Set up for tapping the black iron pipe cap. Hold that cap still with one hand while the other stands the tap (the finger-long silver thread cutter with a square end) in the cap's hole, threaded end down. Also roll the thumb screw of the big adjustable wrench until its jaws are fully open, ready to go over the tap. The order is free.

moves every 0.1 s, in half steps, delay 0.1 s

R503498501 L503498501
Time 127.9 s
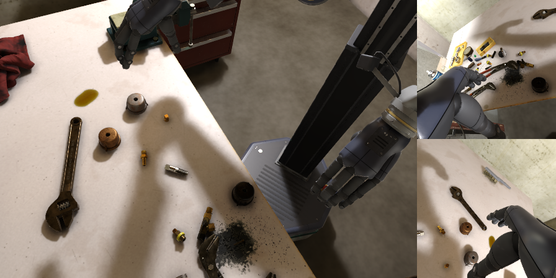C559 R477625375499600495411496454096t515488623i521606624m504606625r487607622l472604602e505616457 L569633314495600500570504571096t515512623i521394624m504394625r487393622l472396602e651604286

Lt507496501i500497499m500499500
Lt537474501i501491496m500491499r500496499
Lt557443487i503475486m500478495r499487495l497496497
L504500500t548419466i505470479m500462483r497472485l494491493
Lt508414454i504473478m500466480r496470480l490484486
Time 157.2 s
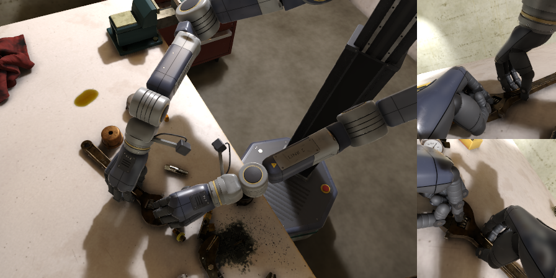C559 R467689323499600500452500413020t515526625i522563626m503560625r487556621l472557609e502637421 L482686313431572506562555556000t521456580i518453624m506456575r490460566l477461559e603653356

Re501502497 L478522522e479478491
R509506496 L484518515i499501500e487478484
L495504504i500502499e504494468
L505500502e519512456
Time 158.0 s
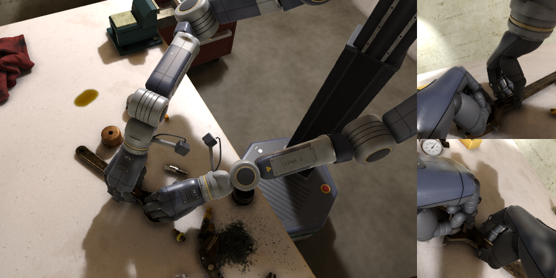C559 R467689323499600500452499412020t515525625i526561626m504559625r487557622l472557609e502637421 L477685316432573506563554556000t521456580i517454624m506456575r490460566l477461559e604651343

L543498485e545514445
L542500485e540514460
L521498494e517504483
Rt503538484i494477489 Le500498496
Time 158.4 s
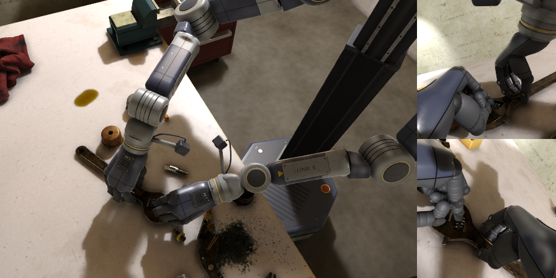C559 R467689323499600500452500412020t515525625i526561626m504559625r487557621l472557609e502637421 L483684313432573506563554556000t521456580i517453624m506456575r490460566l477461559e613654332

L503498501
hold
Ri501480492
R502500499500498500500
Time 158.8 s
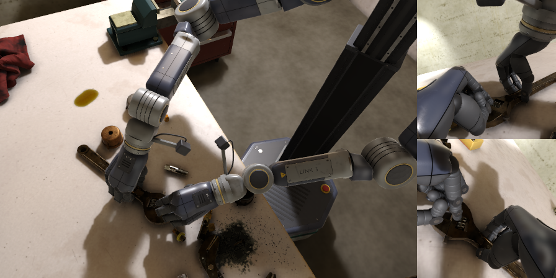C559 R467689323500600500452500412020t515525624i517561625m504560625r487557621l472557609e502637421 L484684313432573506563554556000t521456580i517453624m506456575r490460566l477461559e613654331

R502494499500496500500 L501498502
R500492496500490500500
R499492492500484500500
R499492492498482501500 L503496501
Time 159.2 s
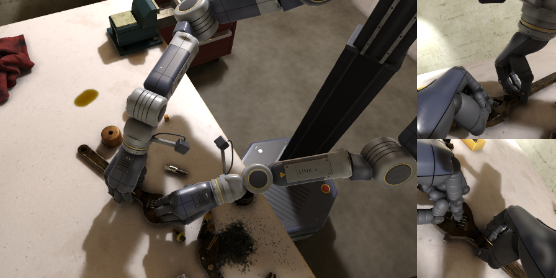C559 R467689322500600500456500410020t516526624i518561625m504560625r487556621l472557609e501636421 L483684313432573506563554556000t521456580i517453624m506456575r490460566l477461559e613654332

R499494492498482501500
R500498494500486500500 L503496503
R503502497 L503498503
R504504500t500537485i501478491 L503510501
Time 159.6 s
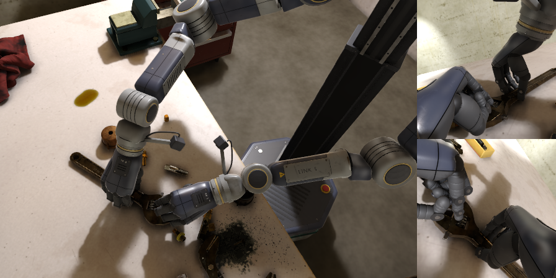C559 R466689320500600500468500405020t517526624i518561625m504560625r487556620l472557609e501636418 L483684314432573506563554556000t521456580i517453624m506456575r490460566l477461559e613654332

L502528499
L498528501
L495518504
L492520507500500496500i500498501
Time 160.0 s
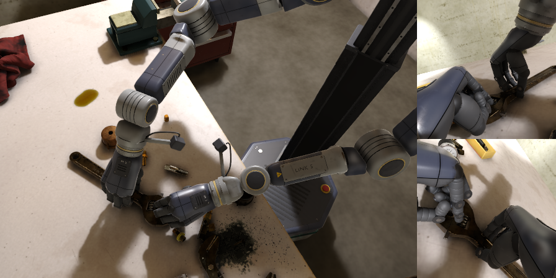C559 R466689320500600500468500405019t516526624i516561625m504560625r487556620l472557609e501636418 L483686313431572506562555556000t521456580i517453624m506456575r490460566l477461559e610655338

L488514503499500496500e470490544
L486514503e464486560
L489522515500500496500i499495502e464482562
Rt500537485i504477491r501495498 L490526519i498492503e467478548
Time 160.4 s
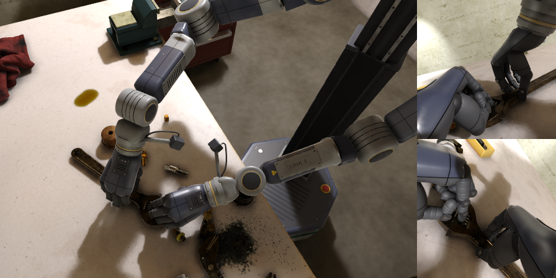C559 R465689321500600500468500405019t516526624i516562625m504560625r487555620l472557609e501635418 L480686312431572505562556556000t521456580i518457623m506456575r490460566l477461559e604652346

L493526514e470474533
L494520511e476476520
L498514512502502495500e493492503
Rt498537485i503476490r501496498 L503506503e510510487
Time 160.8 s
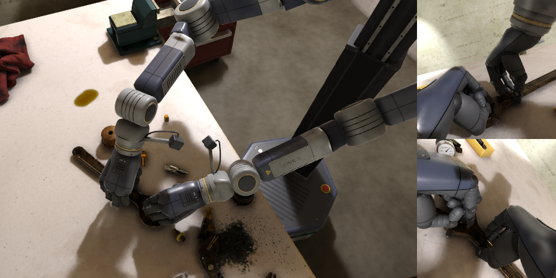C559 R465689321500600500467500406020t516526624i517562626m504560625r488554620l472557609e501635418 L476686315431572505562555556000t521456580i516447626m506456575r490460566l477461559e598647354

L508498499501500497500i500503499e517516478
R508504499 L506484493498498501500e519514467
L503476492499498503500i501506498e520510453
L504480500501500502500e521504444
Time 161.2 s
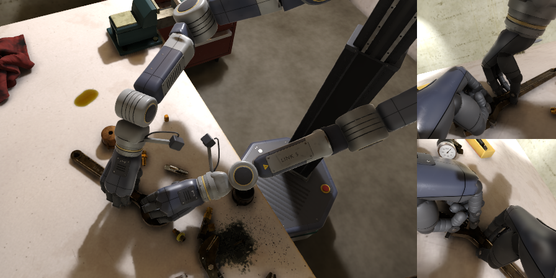C559 R466689320500600500468500405020t515526624i515562625m504560625r488555620l472557609e501636418 L476686316432573506563554556000t521456580i516447626m506456575r490460566l477461559e601650350

L520494503e532508440
L539500495501502497500e546518443
L546506492e547522457
Rt498537485i504476490r500496498 L531520496e525518497
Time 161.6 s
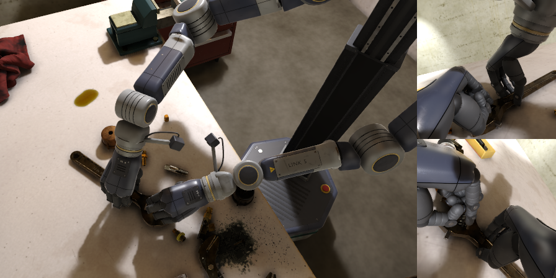C559 R466689320500600500468500405020t515526624i516562625m504560625r488555620l472557609e501636418 L478684314432573505562555556000t521456580i517452624m506456575r490460566l477461559e608652337

R505504502 L508530499501500502500e492510538
L491522506i500498501e471496551
L484518509e464486551
L481518512500500496500i500498501e456480557
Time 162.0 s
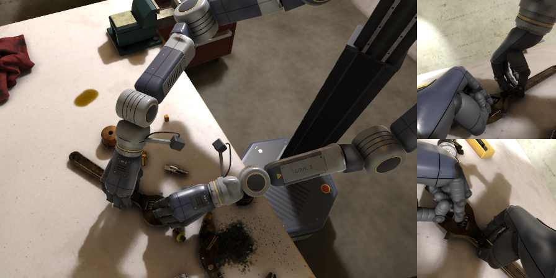C559 R466689320500600500468500405020t515526624i518562626m504560625r488556620l472557609e501635418 L482686313431572506562555556000t521456580i518454624m506456575r490460566l477461559e609655341

L479522513i499495502e451470556
L480526519i499495502e453462549
L488520518i499495501e474478528
L500510515e500502500
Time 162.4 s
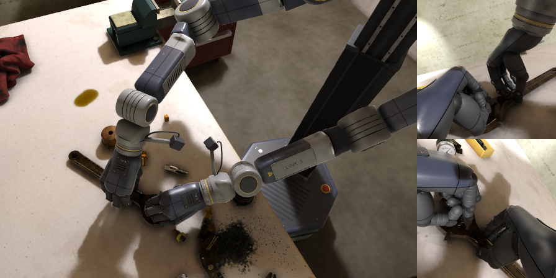C559 R465689321500600500467499406020t514526624i518562626m504560625r487556620l472557609e501635418 L477686314431572505562555556000t521456580i518455624m506456575r490460566l477461559e600648351

L504500511e514514481
L506488500502500499500i499497501e520512464
R511504500i502478491r501495498 L505480502e519506451
L513484501e526506442
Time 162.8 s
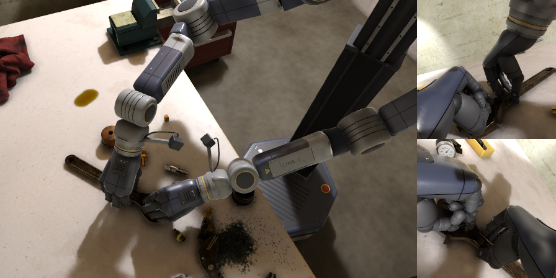C559 R465689320500600500468500405020t513526624i518561625m504560625r487557620l472557609e501635418 L476685315432573506563554556000t521456580i517453624m506456575r490460566l477461559e602650347

L535494495i500501500e543516440
Rt501538485i497482493r501495498 L546502492e550522448
L533516497e528518489
R503504503 L513530499e496510534
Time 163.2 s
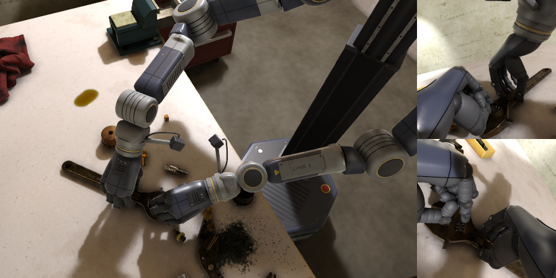C559 R466689320500600500468500405020t512525624i524561626m504560625r488559621l472557609e501636418 L482684314432573506562554556000t521456580i517451625m506456575r490460566l477461559e611654335

Rt503537485i497481493 L493524503e474500549
L486520508i500501500e466490548
Rt504537485i497480492m500491496r500494498 L481518507e459482553
L482520509e456474557
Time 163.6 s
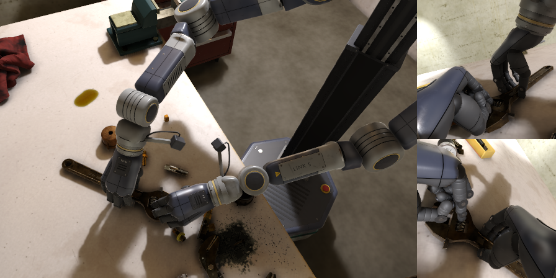C559 R466689321500600500468500405020t512526624i523561626m504561625r488559621l472557609e501636418 L482686313430572506562555556000t521456580i517451625m506456575r490460566l477461559e608654343

L483522511500500496500i500501500e456466550
Rt505538485 L486518514e462468535
L494510513i500503499e488490507
L503502507500502496500e511510485
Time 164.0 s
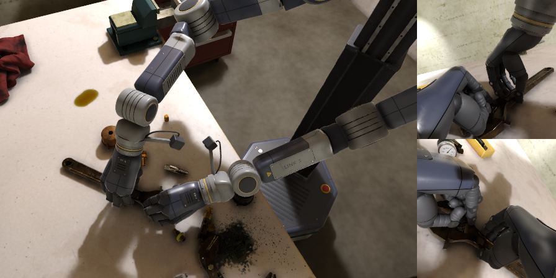C559 R466689321500600500468500405020t512525624i522561626m504560625r488559621l472557609e501635418 L476686315431572505562555556000t521456580i517448626m506456575r490460566l477461559e599648352

R507504497t507538485m500492497 L505490502i501506498e520514468
L504482500500500500500i501507498e521510455
L508482503e523508445
R505504502 L525490498i500499500e536512438
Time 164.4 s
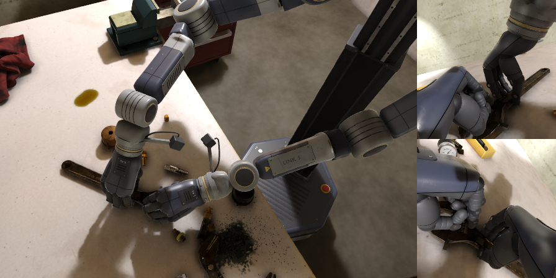C559 R466689320500600500468500405020t512525625i522561626m503560625r488559621l472557609e501635418 L476684315432573506563554556000t521456580i517454624m506456575r490460566l477461559e603650346

L544496491e550518441
Rt507538484 L541510494502502499500e539520469
L521528498
L498528501
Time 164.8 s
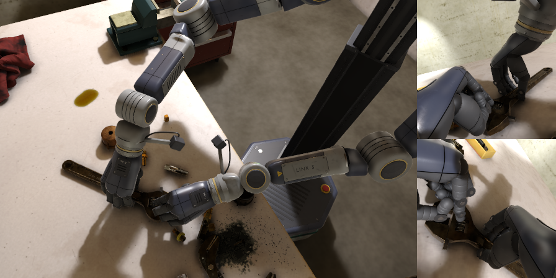C559 R466689320500600500468500405020t513525625i522561626m503560625r488559621l472557609e501636418 L483685313432573506563554556000t521456580i518455624m506456575r490460566l477461559e612654335

L488520507
Rt508538484i498479491 L484518509499500496500i499495502
L479520513i499493502
L477524513
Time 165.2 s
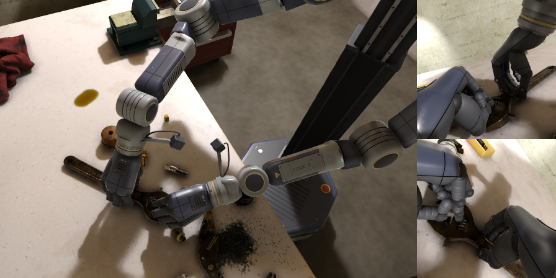C559 R466689321499600500468500405020t513526624i522562626m503560625r488558621l472557609e501636418 L481686313431572506562555556000t521457581i518457623m506456575r490460566l477461559e607653343

L480524519i499496501
L492514518i499496501
L503506512i499497501
L507498506
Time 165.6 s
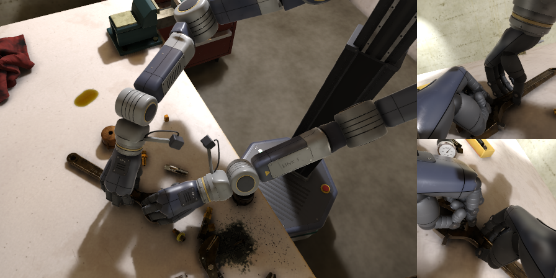C559 R465689321500600500468500405020t516526625i523562626m503560625r488557620l472557609e501636418 L476686315431572506562555556000t521456580i517450625m506456575r490460566l477461559e599648352

L504486500i500499500
L504478500i500502499e521506446
L513484501i500502499e527506439
L533496497e542514438
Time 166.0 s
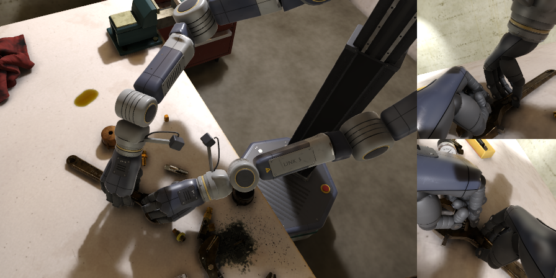C559 R466689320500600500468500405020t516526625i523562626m503560625r488557620l472557609e501636418 L476684315432573506563554556000t521456580i517452625m506456575r490460566l477461559e603650344

L546502492i500498501e550520448
L535516495i500498501
L513532499
L495526504
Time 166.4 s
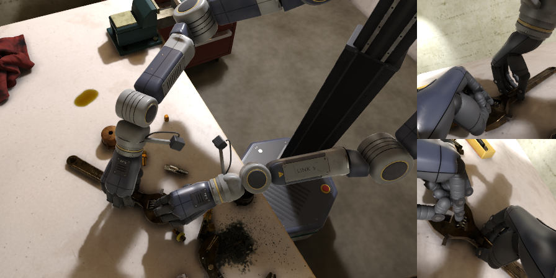C559 R466689320500600500468500405020t516526625i523562626m503560625r488557620l472557609e501636418 L483685313432573506563554556000t521456580i518453624m506456575r490460566l477461559e612654335

L489520509
L485516506
Ri497477490m501492496 L482518509i499497501e461482554
L482522514e455476565
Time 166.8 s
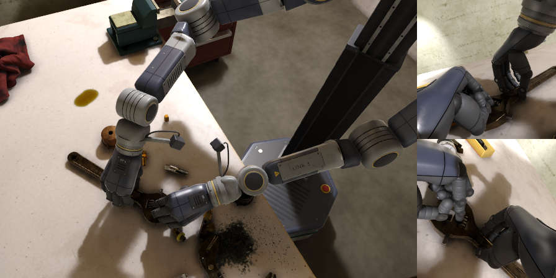C559 R465689321499600500468500405020t516526624i523563626m503560625r488557620l472557609e501636418 L481686313431572505562555556000t521456580i518456623m506456575r490460566l477461559e607653343

L484526519e458470556
L487524520i499496501e467470537
L496516517500502496500e486486514
L501508513e507506495
